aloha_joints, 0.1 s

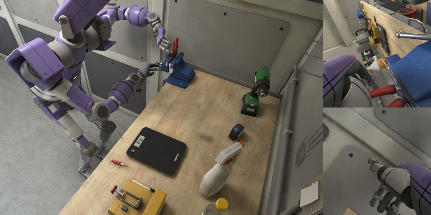R joints 67 -11 -88 84 -19 -15 -35, 347 389 877, 75 66 -4, -66 75 -5, 0, tips 64 96 79, 21 58 127, 4 55 125, -11 46 116. L joints 134 121 -101 124 144 -39 -141, 414 381 1051, 95 1 -32, -1 100 1, 29, tips 15 -17 124, 15 -77 125, 7 -45 63, -10 -43 55. Torso joints 381. Camera 808 -608 1693, -28 63 -72, 89 46 6
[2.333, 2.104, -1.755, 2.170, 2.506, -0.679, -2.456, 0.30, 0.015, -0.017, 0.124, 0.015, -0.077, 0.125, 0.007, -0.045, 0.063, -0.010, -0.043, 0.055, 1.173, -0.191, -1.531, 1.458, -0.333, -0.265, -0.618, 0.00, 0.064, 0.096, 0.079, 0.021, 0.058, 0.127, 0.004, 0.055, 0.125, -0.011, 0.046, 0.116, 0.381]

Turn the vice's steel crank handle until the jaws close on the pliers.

[2.334, 2.101, -1.761, 2.167, 2.508, -0.679, -2.458, 0.15, 0.020, -0.044, 0.118, 0.018, -0.052, 0.119, 0.007, -0.045, 0.062, -0.010, -0.043, 0.055, 1.247, -0.262, -1.542, 1.422, -0.269, -0.313, -0.605, 0.00, 0.065, 0.096, 0.079, 0.021, 0.058, 0.126, 0.004, 0.054, 0.125, -0.013, 0.059, 0.122, 0.381]
